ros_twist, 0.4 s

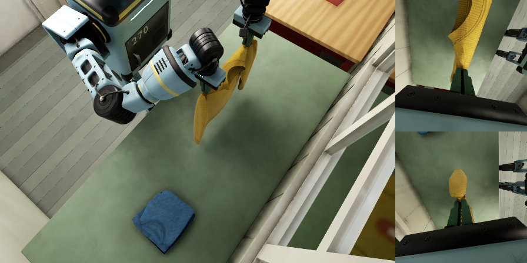R 478 -136 424, -1 0 -100, -100 2 1, 4. L 485 102 427, -1 1 -100, -100 2 1, 3. Base. Camera 742 -501 1180, -24 28 -93, 80 59 -3

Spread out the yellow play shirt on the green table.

right_twist: {linear: {x: -0.023, y: -0.011, z: 0.002}, angular: {x: 0.01, y: -0.01, z: -0.14}}
right_gripper: {position: 0.001}
left_twist: {linear: {x: 0.013, y: -0.014, z: -0.002}, angular: {x: -0.02, y: -0.03, z: -0.17}}
left_gripper: {position: 0.002}
cmd_vel: {linear: {x: 0.000, y: 0.000}, angular: {z: 0.000}}
